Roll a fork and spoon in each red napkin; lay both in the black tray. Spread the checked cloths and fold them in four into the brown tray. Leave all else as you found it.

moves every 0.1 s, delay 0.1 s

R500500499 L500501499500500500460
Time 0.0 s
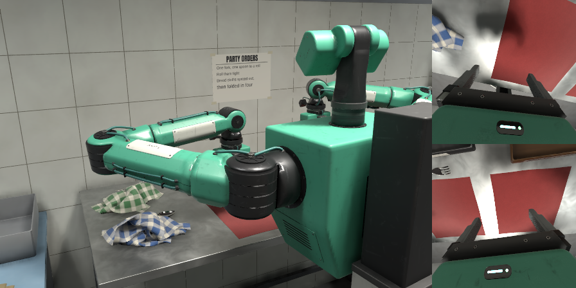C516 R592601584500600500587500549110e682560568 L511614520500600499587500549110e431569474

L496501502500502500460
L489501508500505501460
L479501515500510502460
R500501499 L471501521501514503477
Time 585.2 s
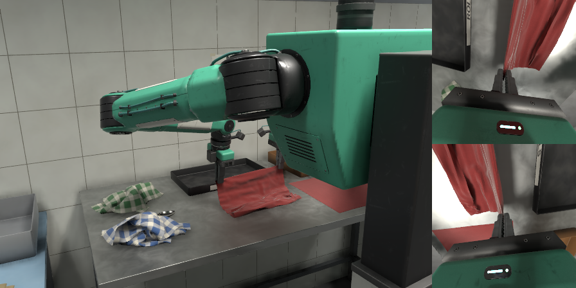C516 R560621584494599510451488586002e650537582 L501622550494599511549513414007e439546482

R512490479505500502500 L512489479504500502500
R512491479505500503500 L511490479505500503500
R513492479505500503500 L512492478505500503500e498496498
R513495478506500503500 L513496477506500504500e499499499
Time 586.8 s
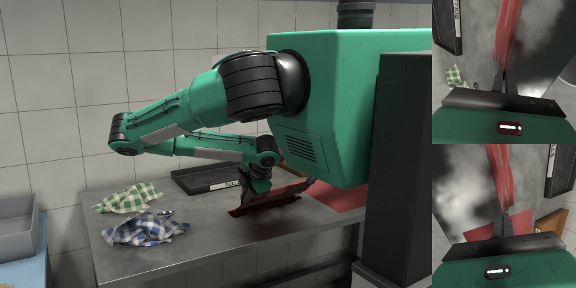C516 R580624548474585546458447574002e667550573 L521624515474585546542553426007e444560481

R505510491504500502500 L505510490504500502500
R503506494 L502506494
R501502498
hold
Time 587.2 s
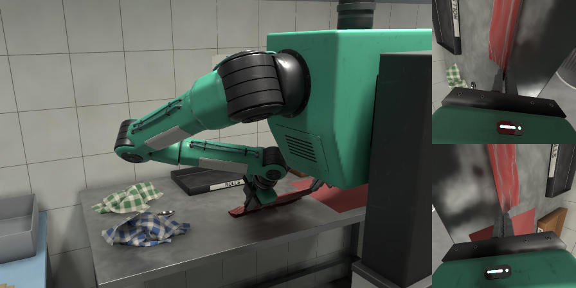C516 R582627545472582550460443571002e668556571 L523628511472581551540558429007e447565483

hold
hold
R501504498 L500504498
R502508496 L501508496
R503512495e497504500 L502513495
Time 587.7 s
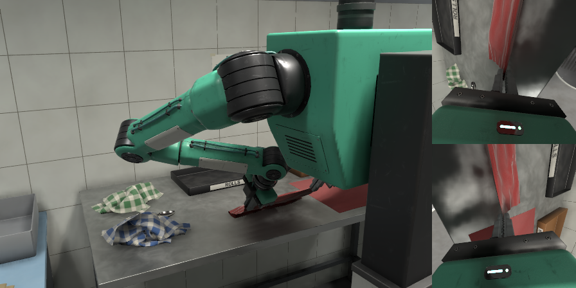C516 R582628545472582550459443571002e668556571 L523628511472582551540558429007e447565482

R503515495 L503515494
R503517495 L503517495
R503517495 L502517495
R502517497 L501517497
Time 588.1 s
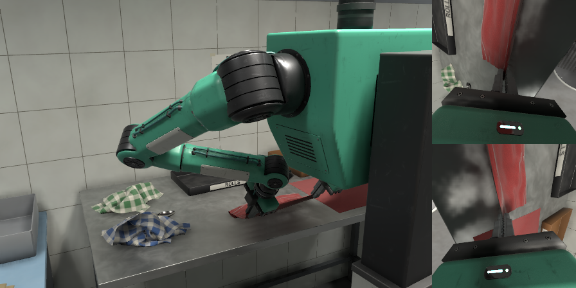C516 R583634543472582550459443571002e667559570 L524634509472582551540558429007e449569481

R500517498 L500517498e503505499
R500514499 L500515498e503504500
R501510499 L500511498
R501506499
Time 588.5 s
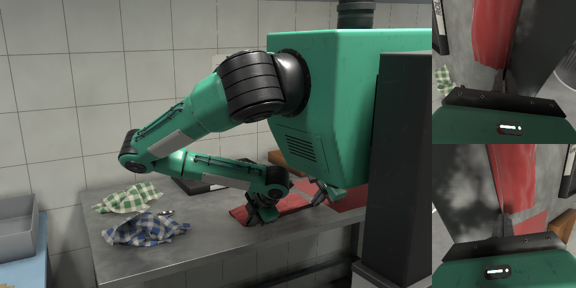C516 R583641543472582550459443571002e666562569 L524641509472581551540558429007e450572481

L500502499
hold
hold
R500500500500500500511 L500500499500500500510
hold
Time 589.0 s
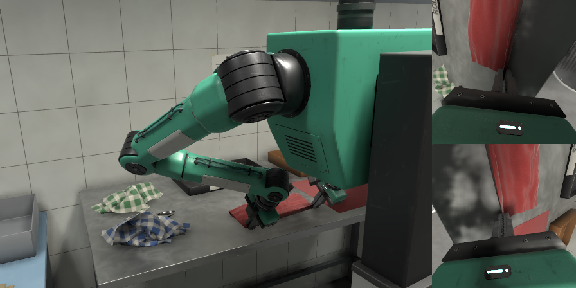C516 R583642542472582550459443571002e666563569 L524642508472582551540558429007e450572480

hold
hold
hold
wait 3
R502497495 L502498496
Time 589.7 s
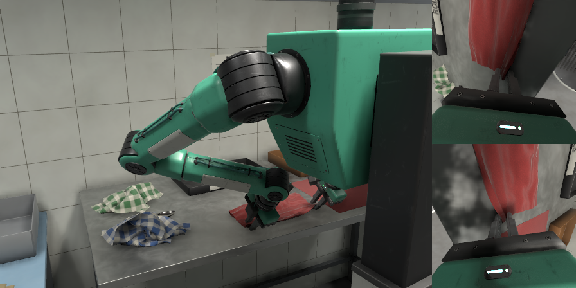C516 R583642543472582550459443571013e666563569 L524642508472582551540558429017e450572480

R504493493 L504494494
R503490494497500498500 L504490495497500498500
R501488498493500495500 L502487498493500496500
R498487503489500494500e498478509 L498487503490500494500
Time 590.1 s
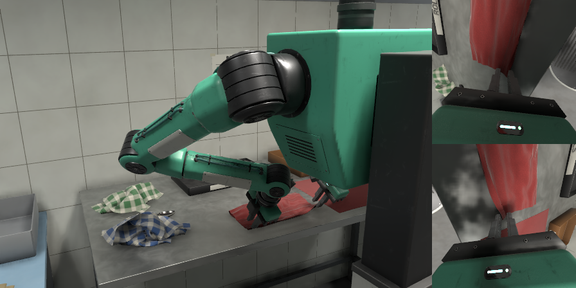C516 R584639541473583548459445572013e667562569 L525640507473583549541556428017e450572480

R496488506488500493500e497475511 L496489507488500493500
R493492510488500493500 L495492511488500494500
R492496513489500493500 L493495513489500494500
R490499516490500494500 L493499516490500494500
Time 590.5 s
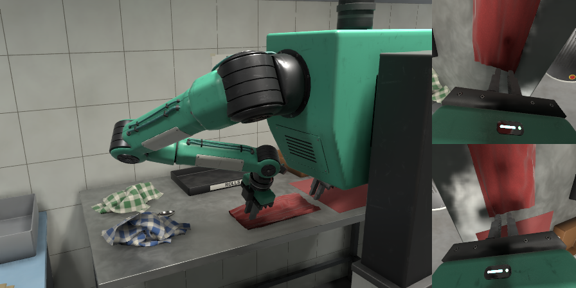C516 R582634544481593533454462580013e666553573 L524635510480592534545539420017e445564480

R489501517491500495500 L491501518491500494500
R489502518491500495500 L491502518491500495500e493485500
R489502518491500494500 L491502518491501495500e495485502
R489502519491500495500 L491502519491500495500
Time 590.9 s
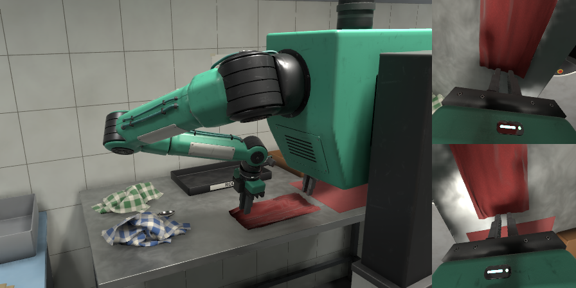C516 R577634553490598517452480585013e662546576 L520634519489598518548521415017e441558479

R490502518492500495500 L491502518491500495500
R491501514493500496500 L493501514493500496500
R493500509495500497500 L495501510496500497500
R497501504 L498501505498500498500
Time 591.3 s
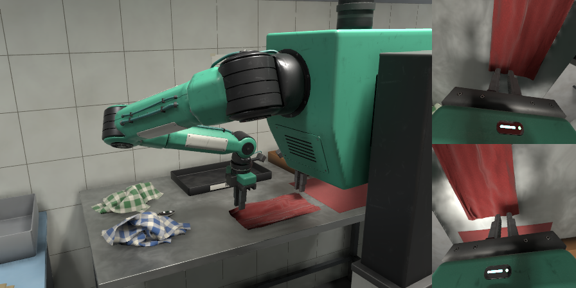C516 R573634560497600506451493587013e657543579 L516635526496600506549507413017e440554480

Re497496502
hold
L500500498
R500500499500500500508 L500501499500500500504
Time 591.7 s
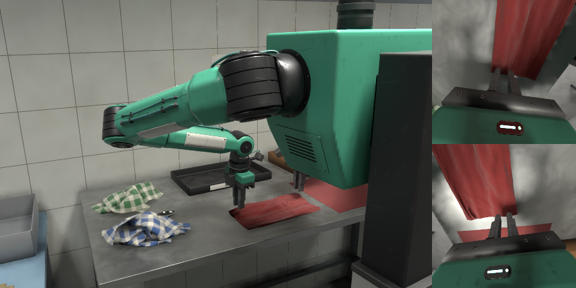C516 R573634561497600505451495587013e656542580 L516635527497600505549506413017e440554480

R500502499 L500503499
R501505499 L500506499
R501509499 L500509498501500501500
R501511499 L500511499
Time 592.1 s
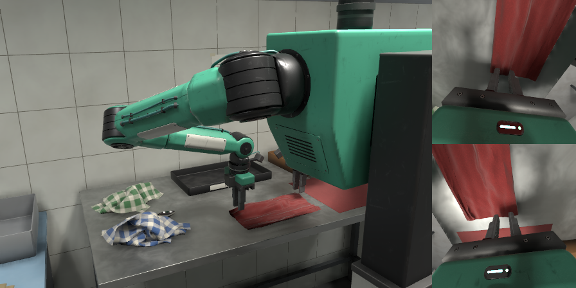C516 R573636561498600504451495587021e656542579 L516636527497600505549506413021e440555480

R501512499501500501500 L500512499
R501512499 L500512499
R501512499 L500512499501500500500
R500512499501500500500 L500511499
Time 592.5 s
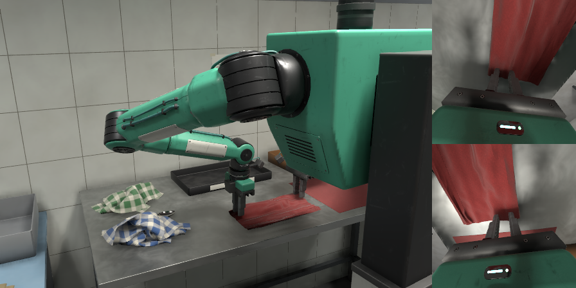C516 R573641561497600505451494587021e655545579 L516641527497600506549507413021e441557479

R501510499 L500509499
R501507499 L500507499
hold
R501502499500500500497
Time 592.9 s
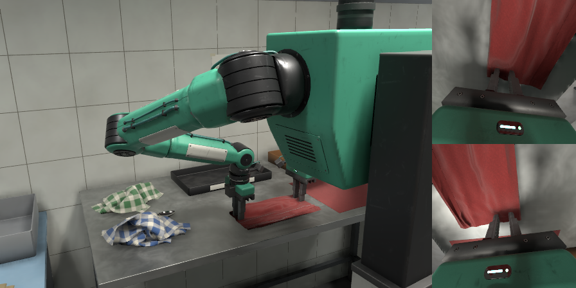C516 R573644561497600506451493587021e654547579 L516644527497600506549507413021e442559479

R501503499500500500490
R501503499500500500505 L500502499
R501502499500500500509
hold
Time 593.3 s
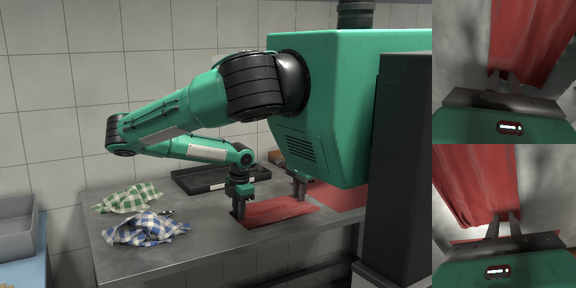C516 R573644561496600506451493587024e655547579 L516644527497600506549507413021e442559479

hold
R501503499500500500497 L500502499501500500497
R500503499500500500496
L500502499500500500497
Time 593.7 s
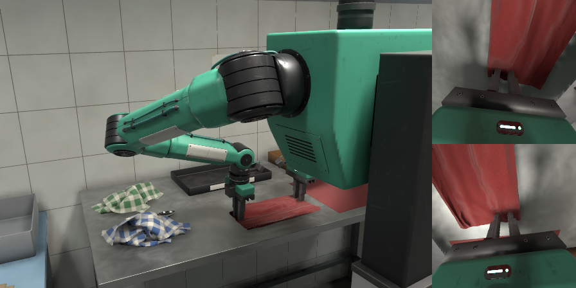C516 R573644561496600506451493587018e655547579 L516645527497600507549507413018e442559479

R501502499500500499497
L500502499500500500497
R501503499500500500497
L500502499500500500497
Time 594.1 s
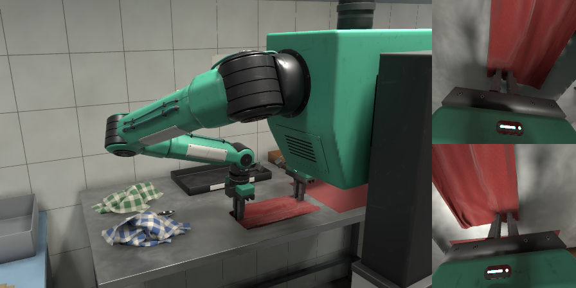C516 R573644561497600506451493587012e654547579 L516645527497600507549507413012e442560479

R501502499500500500497
L500502500500500500497
R501503499500500499497
hold
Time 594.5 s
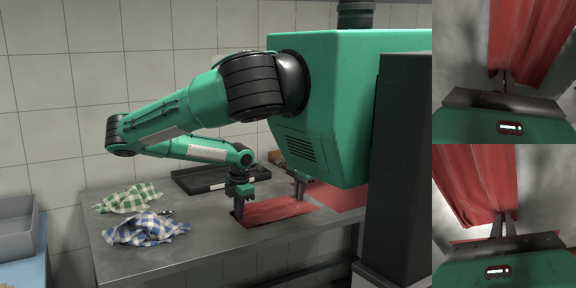C516 R573644561496600506451493587003e655547579 L516645527497600506549507413003e442560479

hold
hold
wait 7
R501503499500500500497 L500502499500500501497
hold
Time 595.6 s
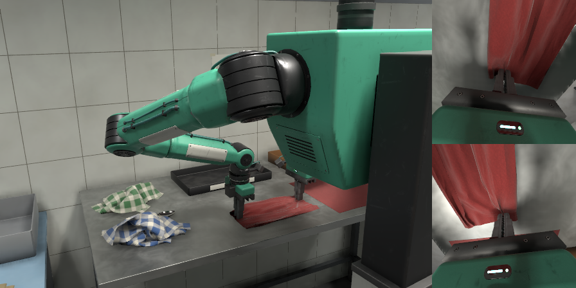C516 R573644561496600506451493587002e654547579 L516645527497600506549507413003e442560479

hold
R501503499499500499506
hold
R501503499500500500500 L500502499500500500506
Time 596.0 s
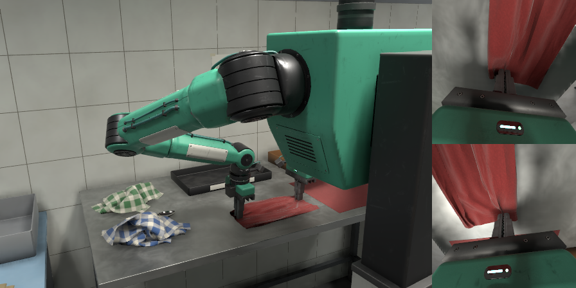C516 R573644561496600506451493587002e655547579 L516645527496600507549508413002e442560479

hold
hold
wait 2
R501501499498500498500 L499500499499500499500
R501499500497500497500 L499498500497500498500
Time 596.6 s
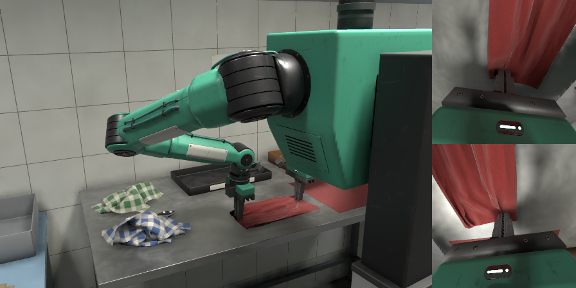C516 R573644561496600506451493587002e655547579 L516645527496600507549508413003e442560479

R500497501495500497500 L498496501495499497500
R500494502494500496500 L498494501494500497500
R499492502494500496500 L498493502494500497500
R498493502494500497500 L498493502494500497500e499492504
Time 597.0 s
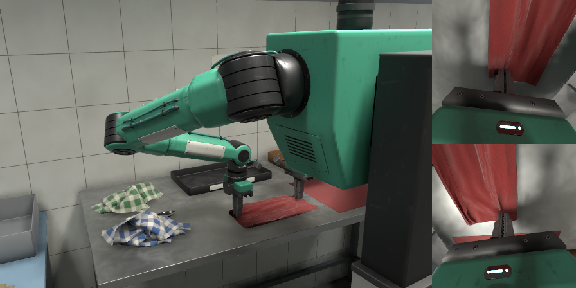C516 R573642562501600499451501587002e653546579 L515643527500600500549500413003e441558479

R498493503494500497500 L498493502494500497500
R498493503495500497500e493493503 L498493503495500497500
R498495502496500497500 L498495503496500497500
R499497501497500498500 L498497502497500498500
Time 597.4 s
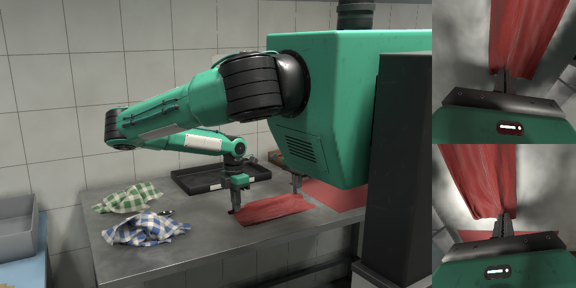C516 R572639563505599491451511586002e651543580 L514639529505600491549490413003e441555480

L499499500
hold
hold
hold
